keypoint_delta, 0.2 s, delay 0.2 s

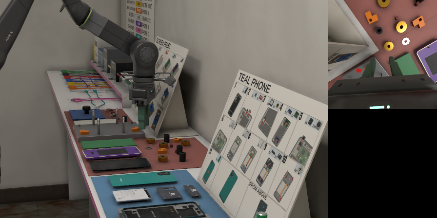R -57 442 1660, 0 100 0, -22 0 -97, 35. Base. Camera 498, 0 23 97, 100 -1 0

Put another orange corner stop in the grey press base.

R531500431531500484474500517
